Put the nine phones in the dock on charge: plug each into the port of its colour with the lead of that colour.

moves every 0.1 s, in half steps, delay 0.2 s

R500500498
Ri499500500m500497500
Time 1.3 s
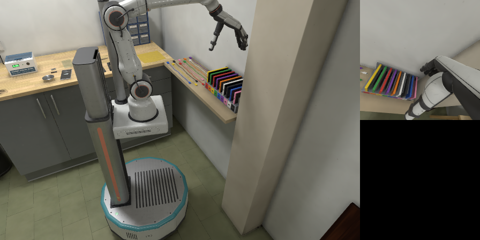C538 R559622556500600499598500519136t521485675i530648677m506649678r482650673l460647646e431572513

Ri497500500m500473498r500485502l500497502
Ri494500500m501437479r501441491l502469509
Ri493500499m502423446r502416458l509424494
Rm503443439r503428424l511413455
Rm502476455r501466433l506444432
Rm501495482r501493464l502483451
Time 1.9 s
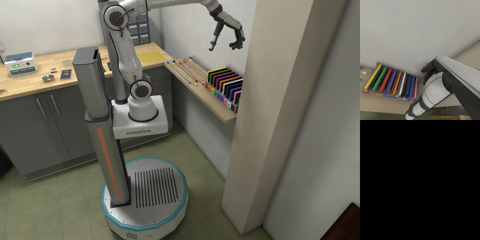C538 R560622556500600499598500518104t521484675i523646677m507574641r484574648l466590651e431572513

Rm500498491r501500491l501500480
Ri499501500m500500494r501501497l501501493
R498498500t500506501i499496500l501502494
R498496498t500511501i500490500
R500494498t500513501i500488500
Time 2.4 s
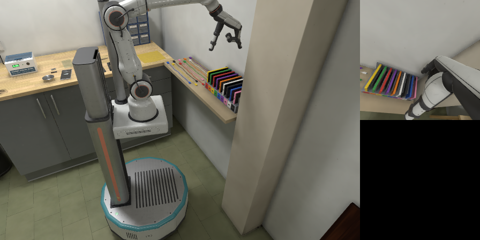C538 R560622556500600499598500519097t521484675i521644678m508562607r486557594l470554587e431572513

Rt500513500i500489500
Rt500513500i500488500
Rt500513500i500488500
Rt500513500i500489500
Rt500512500i500488495
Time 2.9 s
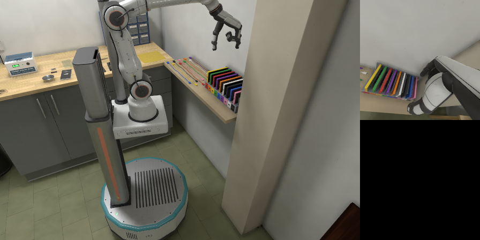C538 R560622556500600499598500519067t522505676i521624678m509562606r486557594l470556584e431572513

Rt500510499i500488489
R498498498t500509494i501488482
Rt500510486i502489483
Rt500509484i502490490
Rt500503491i502490496
